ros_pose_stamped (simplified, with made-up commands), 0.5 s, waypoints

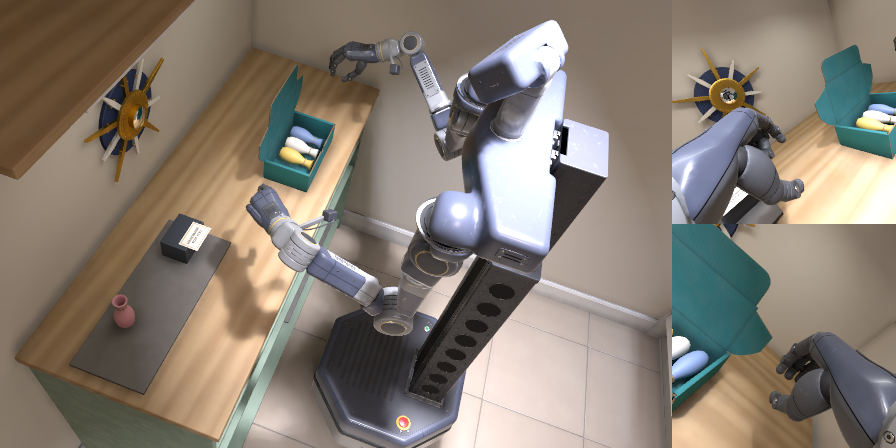R 473 -474 177, 41 9 -91, 89 18 42, 24, tips 15 27 124, 21 66 125, 4 66 126, -12 67 122, -28 69 109. L 471 86 176, 26 -53 -81, -75 42 -51, 36, tips 15 -12 124, 15 -82 125, 6 -43 74, -10 -41 66, -21 -39 59. Base. Camera 192 903 1234, 8 -62 -78, -94 -31 14
right_pose: {position: {x: 0.4732, y: -0.4736, z: 0.1765}, orientation: {x: 0.617, y: 0.757, z: 0.168, w: 0.135}}
right_gripper: {position: 0.0239}
right_thumb: {thumb_x: 0.0145, thumb_y: 0.0273, thumb_z: 0.1244}
right_index: {index_x: 0.0210, index_y: 0.0661, index_z: 0.1252}
right_middle: {middle_x: 0.0041, middle_y: 0.0662, middle_z: 0.1255}
right_ring: {ring_x: -0.0124, ring_y: 0.0670, ring_z: 0.1217}
right_little: {little_x: -0.0277, little_y: 0.0691, little_z: 0.1094}
left_pose: {position: {x: 0.4705, y: 0.0856, z: 0.1760}, orientation: {x: 0.444, y: -0.841, z: 0.309, w: 0.011}}
left_gripper: {position: 0.0359}
left_thumb: {thumb_x: 0.0154, thumb_y: -0.0118, thumb_z: 0.1244}
left_index: {index_x: 0.0153, index_y: -0.0820, index_z: 0.1251}
left_middle: {middle_x: 0.0060, middle_y: -0.0434, middle_z: 0.0742}
left_ring: {ring_x: -0.0102, ring_y: -0.0407, ring_z: 0.0661}
left_little: {little_x: -0.0212, little_y: -0.0394, little_z: 0.0592}
base: {forward: 0.0000, left: 0.0000, turn_left: 0.000}

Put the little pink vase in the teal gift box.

right_pose: {position: {x: 0.4734, y: -0.4736, z: 0.1764}, orientation: {x: 0.617, y: 0.757, z: 0.168, w: 0.135}}
right_thumb: {thumb_x: 0.0146, thumb_y: 0.0270, thumb_z: 0.1244}
right_index: {index_x: 0.0210, index_y: 0.0663, index_z: 0.1252}
right_middle: {middle_x: 0.0041, middle_y: 0.0663, middle_z: 0.1257}
right_ring: {ring_x: -0.0125, ring_y: 0.0669, ring_z: 0.1218}
right_little: {little_x: -0.0276, little_y: 0.0693, little_z: 0.1091}
left_pose: {position: {x: 0.5370, y: 0.2730, z: 0.1780}, orientation: {x: 0.593, y: -0.682, z: 0.420, w: 0.084}}
left_thumb: {thumb_x: 0.0149, thumb_y: -0.0111, thumb_z: 0.1244}
left_index: {index_x: 0.0155, index_y: -0.0820, index_z: 0.1259}
left_middle: {middle_x: 0.0066, middle_y: -0.0434, middle_z: 0.0744}
left_ring: {ring_x: -0.0103, ring_y: -0.0407, ring_z: 0.0657}
left_little: {little_x: -0.0215, little_y: -0.0394, little_z: 0.0585}
